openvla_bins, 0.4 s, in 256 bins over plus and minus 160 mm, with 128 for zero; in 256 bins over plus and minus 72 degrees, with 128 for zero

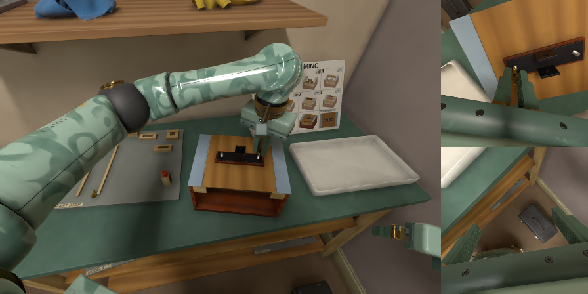R 412 206 423, 14 34 93, 94 25 -23, 110. L 104 6 499, 0 69 72, -83 -40 39, 11. Base. Head 20 46. Camera 550, 0 -69 -72

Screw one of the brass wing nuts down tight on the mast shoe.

128 128 128 128 128 128 255 128 128 129 128 128 128 0 128 128 128 128 128
